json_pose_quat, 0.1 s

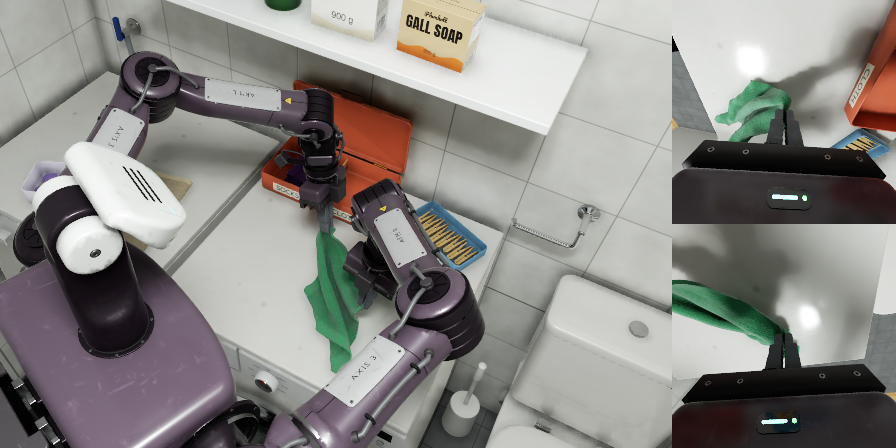R 512 32 105, -9 5 -99, 22 -97 -7, 3. L 564 211 132, -6 -23 -97, 94 32 -13, 3. Base. Camera -32 -420 1118, 47 47 -75, 75 -66 5
{"right": {"position": [0.512, 0.032, 0.105], "rotation": [0.029, -0.993, -0.110, 0.043], "gripper": 0.003}, "left": {"position": [0.564, 0.211, 0.132], "rotation": [0.044, 0.570, 0.813, -0.114], "gripper": 0.003}, "base": [0.000, 0.000, 0.000]}

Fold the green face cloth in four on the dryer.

{"right": {"position": [0.492, 0.016, 0.148], "rotation": [0.033, -0.961, -0.263, 0.082], "gripper": 0.000}, "left": {"position": [0.526, 0.205, 0.159], "rotation": [0.009, 0.568, 0.811, -0.141], "gripper": 0.000}}
